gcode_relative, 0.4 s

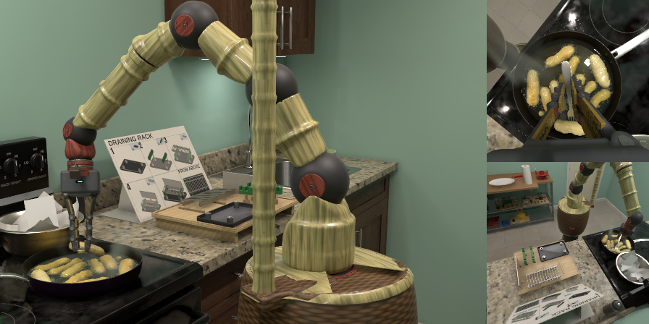R 462 394 91, -29 13 -95, 41 91 0, 13. Base. Camera -945 851 579, 82 -54 -20, -55 -83 0

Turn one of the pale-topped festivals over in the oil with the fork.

G91 G1 X-26.0 Y6.5 Z10.2 A0.5 B0.8 C-0.5 S0.0
